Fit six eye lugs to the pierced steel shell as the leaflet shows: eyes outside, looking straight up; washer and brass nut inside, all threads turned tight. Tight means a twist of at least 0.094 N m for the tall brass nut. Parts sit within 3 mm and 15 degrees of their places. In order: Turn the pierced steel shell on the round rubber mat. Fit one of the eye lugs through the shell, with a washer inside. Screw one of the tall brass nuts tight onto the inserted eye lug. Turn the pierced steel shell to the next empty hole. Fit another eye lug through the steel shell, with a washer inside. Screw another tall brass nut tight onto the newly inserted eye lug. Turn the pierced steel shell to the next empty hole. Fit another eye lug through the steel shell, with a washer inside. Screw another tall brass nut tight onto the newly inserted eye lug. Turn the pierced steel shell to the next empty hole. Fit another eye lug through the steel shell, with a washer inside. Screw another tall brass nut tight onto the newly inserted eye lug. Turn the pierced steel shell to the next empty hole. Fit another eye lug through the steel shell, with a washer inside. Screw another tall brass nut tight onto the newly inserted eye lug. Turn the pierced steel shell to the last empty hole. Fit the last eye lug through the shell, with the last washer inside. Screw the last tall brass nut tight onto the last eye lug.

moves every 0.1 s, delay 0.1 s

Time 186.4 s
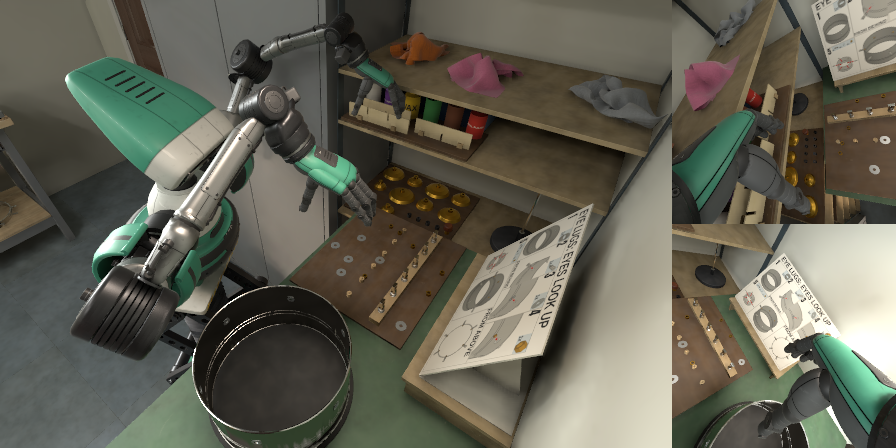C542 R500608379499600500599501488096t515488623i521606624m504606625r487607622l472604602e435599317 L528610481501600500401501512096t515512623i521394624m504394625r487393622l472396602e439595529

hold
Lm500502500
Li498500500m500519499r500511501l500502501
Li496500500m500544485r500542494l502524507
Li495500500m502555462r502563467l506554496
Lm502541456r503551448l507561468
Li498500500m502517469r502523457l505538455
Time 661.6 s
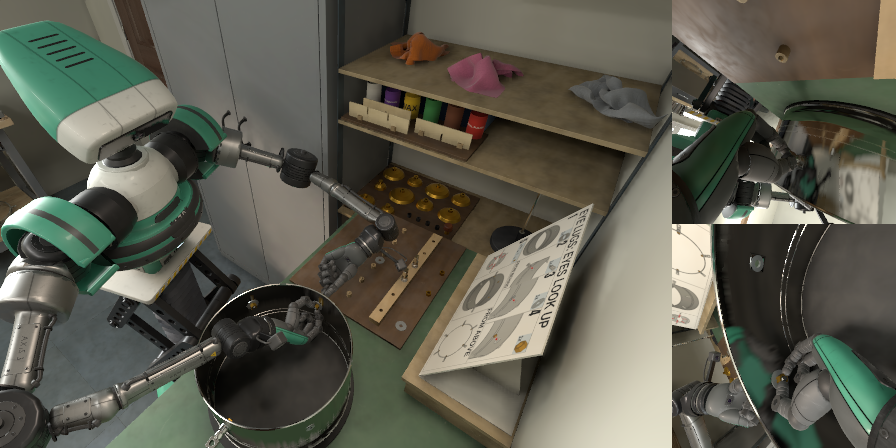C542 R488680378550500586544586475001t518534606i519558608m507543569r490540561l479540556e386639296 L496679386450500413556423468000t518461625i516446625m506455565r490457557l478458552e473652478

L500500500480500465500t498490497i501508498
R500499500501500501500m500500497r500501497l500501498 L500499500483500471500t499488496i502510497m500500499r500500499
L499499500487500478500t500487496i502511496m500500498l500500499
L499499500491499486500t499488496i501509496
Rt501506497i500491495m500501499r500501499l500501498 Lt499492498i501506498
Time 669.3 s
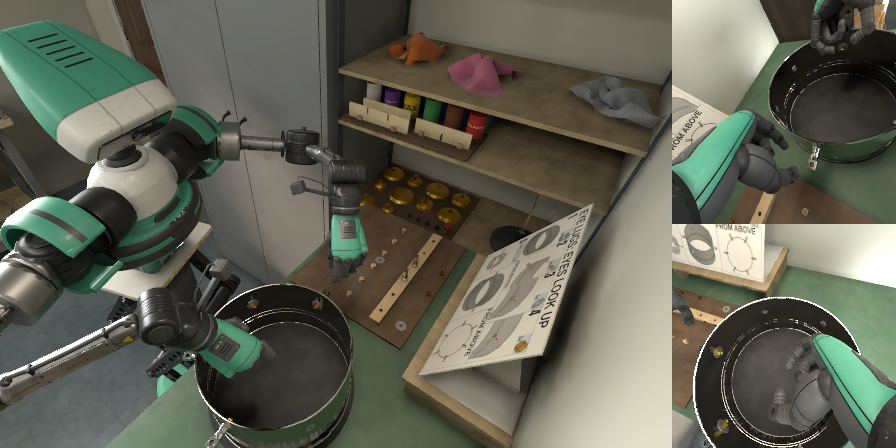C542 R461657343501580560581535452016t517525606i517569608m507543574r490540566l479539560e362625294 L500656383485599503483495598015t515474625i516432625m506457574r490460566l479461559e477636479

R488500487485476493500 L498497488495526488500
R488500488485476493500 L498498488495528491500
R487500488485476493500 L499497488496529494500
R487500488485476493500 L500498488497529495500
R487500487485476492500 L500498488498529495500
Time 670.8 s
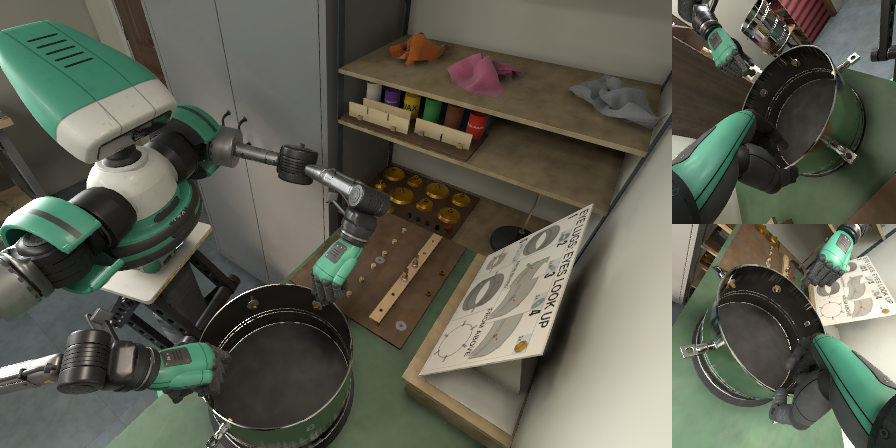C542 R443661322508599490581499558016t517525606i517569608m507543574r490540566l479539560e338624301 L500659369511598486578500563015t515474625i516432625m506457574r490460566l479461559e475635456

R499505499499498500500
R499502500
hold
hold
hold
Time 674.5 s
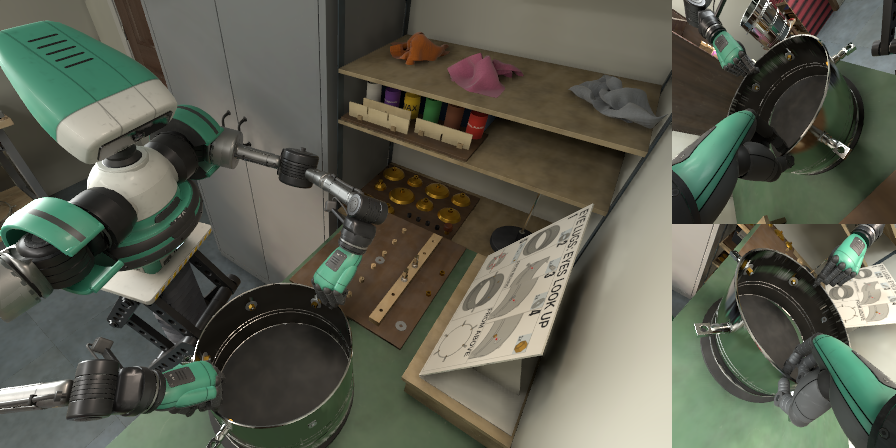C542 R443671319510599490575499566000t517539606i519553609m506545563r490542557l478542551e338624301 L500665370512598487575500566000t516458624i516446625m506455563r490457556l478458551e475639458

R514496487500484501500 L483496515500484500500e502507533
R516496486499483501500 L480497515500483500500e500507533
R517498488499482501500 L479498515500482501500e499505531
R518497489500482500500 L478498514500482501500
R519498490500482500500 L477497513500482500500
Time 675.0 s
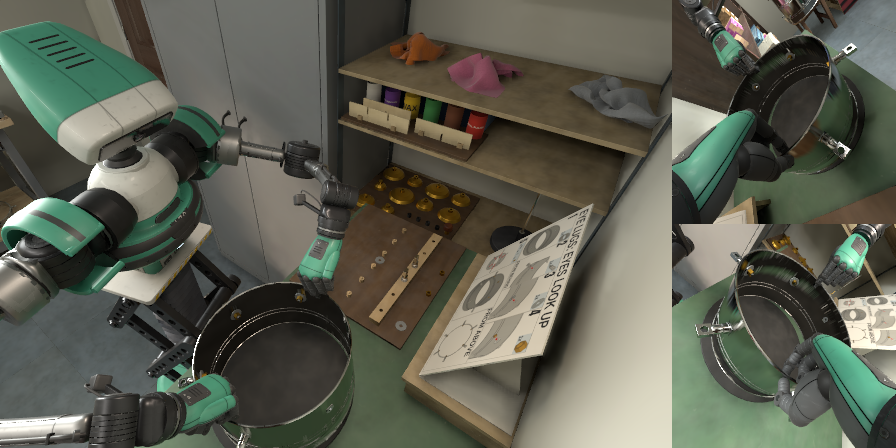C542 R451670312512599493553500585000t517539607i519553609m506545563r490542556l478542551e352625296 L492665376515598491554499584000t516457624i516446625m506455563r490457556l478458551e476643475

R520498491499483501500 L476497511500482500500
R520497493499483501500 L476497509500482500500
R521497494499482500500 L476498508500482501500
R521497496499482500500 L475498506500482500500
R521498498499483500500 L475497505500482500500
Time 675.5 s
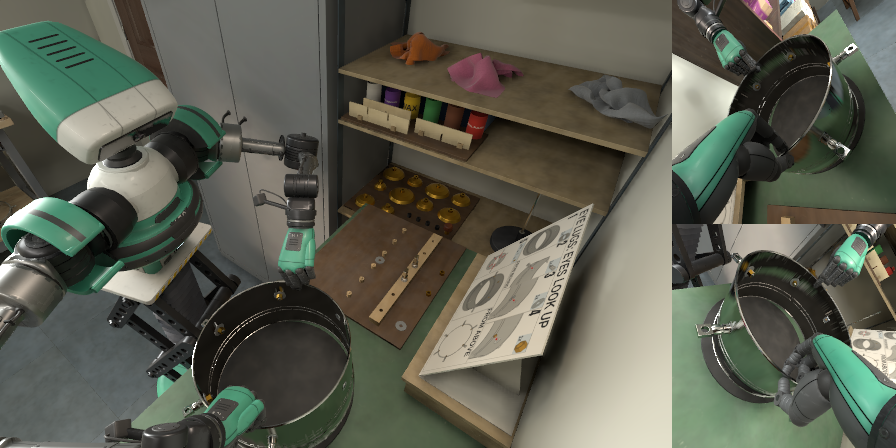C542 R462670308514599497523500597000t517539607i519553609m506545563r490542556l478542551e371626293 L480665381517598496524500597000t516457624i516446625m506455563r490457556l478458551e475643485

R521497499499483500500e541498504 L475497503500482500500
R520497501499483500500e540497506 L476497502500483501500
R518497502499485500500e535498507 L478497500499485500500
R514497502499489500500e527499507 L483496500499488500500e502495494
R509497502499492500500e518500506 L487497500500492500500
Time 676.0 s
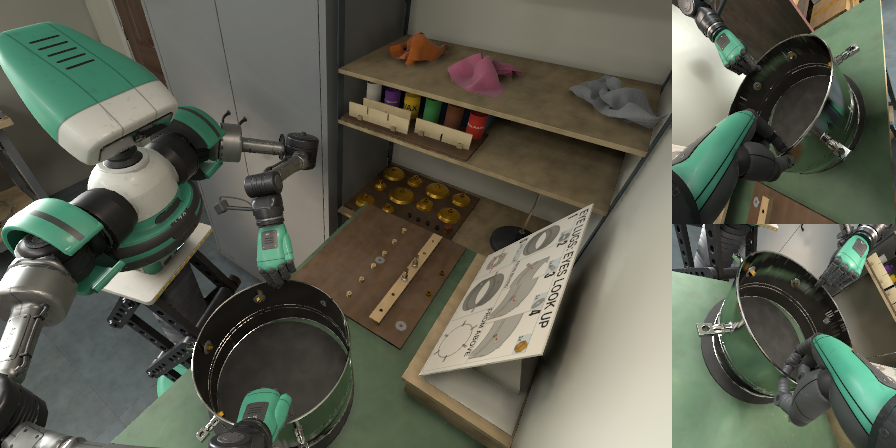C542 R473670307514599501492500600000t517539607i519553609m506545563r490542556l478542551e390626296 L468665383518598501493500600000t516457624i516446625m506455563r490457556l478458551e475643485

R505498502499495500500e511498504 L492498500500495500500
R501502501e504500502 L496502500
R499504501e501502500 L498505501
R499503500e499501500 L499503500
R499504501e499502500 L499504501
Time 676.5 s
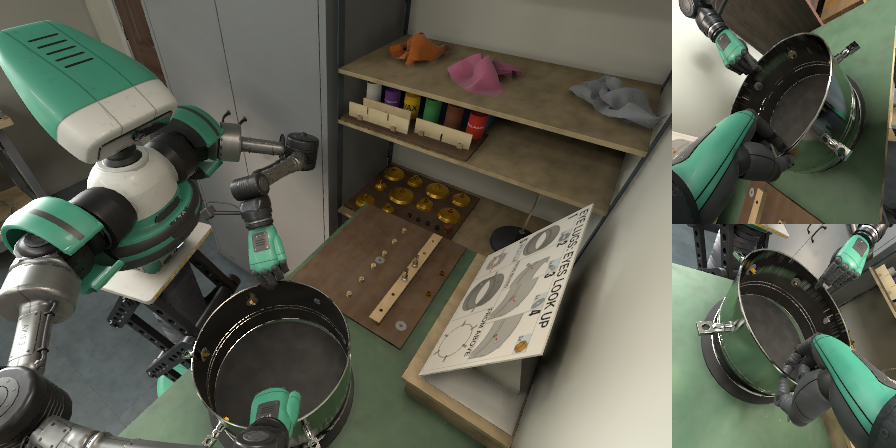C542 R476671308514599502484500599000t517539607i519553609m506545563r490542556l478542551e396626297 L465666382517598503485500599000t515457624i516446625m506455563r490457556l478458551e475642483

R498504500e501501499 L499503501
R498503500e499500499
R498503499e499502500
Re498502500 L499498498t503468483i507532481
hold
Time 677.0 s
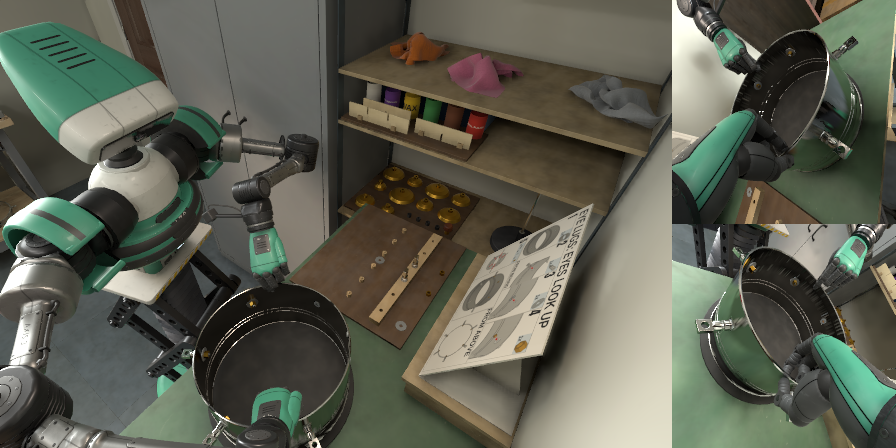C542 R476672308514599502484500599000t517539606i519553608m506545563r490542556l478542551e396627297 L465668383517598502485500599000t516457624i516446625m506455563r490457556l478458551e475644484

hold
R498505499500500500500t502509495i502490494 L499499500t501483493i503517492
R498504499t501500500i500499500 Lt500501500i500501500
Rt500499500i500501500 Li500499500
R498503499500500501500t500499500i500502500 Lt500502500i500499500
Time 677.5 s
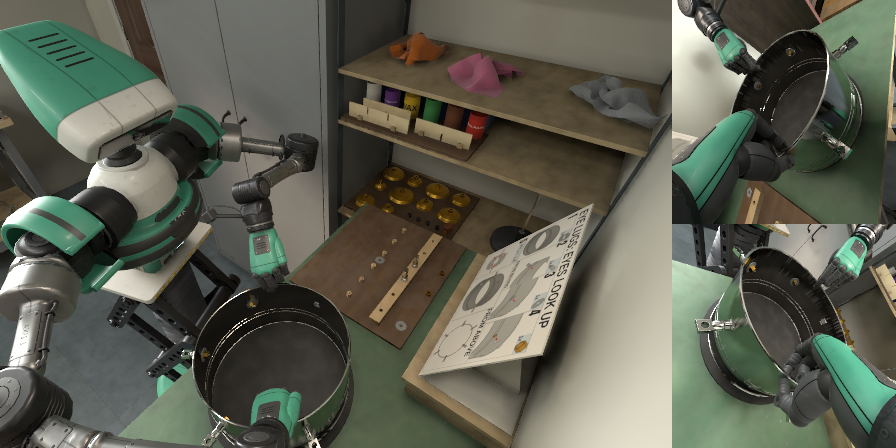C542 R476673308514599502484500599000t517538606i519553608m506545563r490542556l478542551e396627297 L465668383518598502485500599000t515458624i516445625m506455563r490457556l478458551e475643484

Rt500498500i500503500 Li500499499
R500500500t500497500i500503500 Lt500502499i499498499
Rt500492500i499509500m500499504r500500503l501498502 Lt500510500i499491500m500501504r500502504l501502503
Rt499487500i498513499m500498507r500499504l500499503 Lt500516500i499486501r500501504l500501503
Rt499485500i498516499m500499508r501497504l501498506 Lt500513500i499489500m500501508r500502507l501502506
